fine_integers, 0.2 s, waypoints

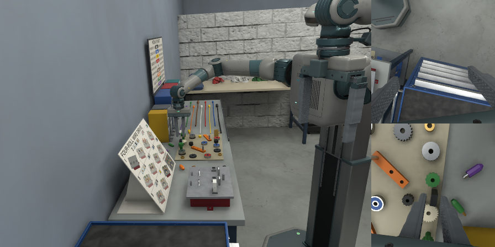R 593 -488 93, 0 1 -100, 90 -43 0, 26. L 510 490 449, 0 0 -100, 0 100 0, 128. Base. Camera 994 969 684, -27 -91 -33, -95 30 -5
59278,-48827,9327,-26538,-16738,-62,2574,50993,49006,44914,3,-31401,16,12800,0,0,0

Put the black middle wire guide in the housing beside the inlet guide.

59235,-50113,8517,-26653,-16693,-61,2574,50979,49103,44890,12,-31410,21,12800,13,43,0
